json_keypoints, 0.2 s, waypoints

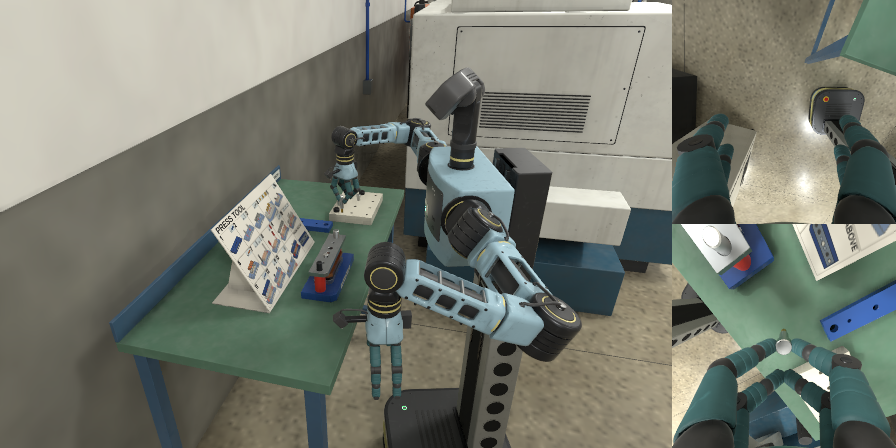R 345 -371 1040, 0 -2 -100, 69 -72 1, 11, tips 19 -14 130, 19 14 131, -19 6 128, -19 -6 128. L 299 480 1081, 0 0 -100, 0 -100 0, 112, tips 19 66 131, 19 -66 131, -19 -66 131, -19 66 131. Base. Camera 379 1137 1738, 0 -88 -47, -100 1 -3
{"right": {"points": [344.7, -368.5, 1159.8, 333.8, -359.4, 1039.6, 355.5, -381.7, 1040.0], "thumb": [18.9, -13.7, 130.3], "index": [18.6, 13.6, 130.6], "middle": [-18.6, 5.7, 127.7], "ring": [-18.6, -5.8, 127.8]}, "left": {"points": [299.2, 480.2, 1201.0, 298.9, 414.6, 1080.9, 299.0, 546.3, 1081.1], "thumb": [18.6, 66.1, 131.1], "index": [18.6, -66.1, 131.0], "middle": [-18.6, -66.1, 131.0], "ring": [-18.6, 66.1, 131.0]}, "base": [0.0, 0.0, 0.000]}

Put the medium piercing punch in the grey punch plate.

{"right": {"points": [361.9, -299.5, 1178.3, 354.6, -294.8, 1058.2, 370.7, -306.6, 1058.4], "thumb": [18.9, -2.1, 125.7], "index": [18.6, -5.2, 122.1], "middle": [-18.6, -4.8, 122.4], "ring": [-18.6, 3.9, 123.3]}, "left": {"points": [299.2, 480.6, 1200.8, 299.0, 414.7, 1080.9, 299.0, 546.4, 1080.8]}, "base": [0.1, -0.2, 0.000]}
